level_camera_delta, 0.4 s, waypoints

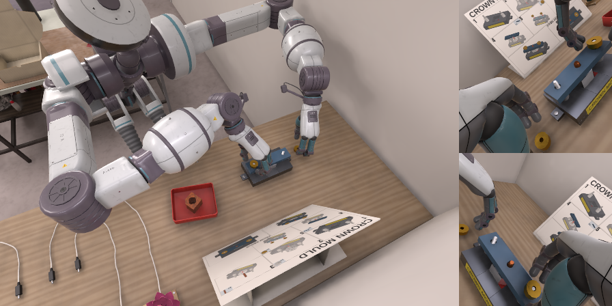R 96 766 453, 0 100 0, 77 0 -64, 45, tips 21 25 154, 33 90 154, 9 90 155. L 287 808 566, -1 100 0, -10 0 99, 53, tips 21 -21 153, 34 -94 155, 9 -94 155. Base. Camera 854, 1 84 54, 100 -2 0

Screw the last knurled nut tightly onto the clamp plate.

R502500500500500500487t500508500i500495500m500493500 L500500500500500499501t500501500i500499500m500500500 B500500500
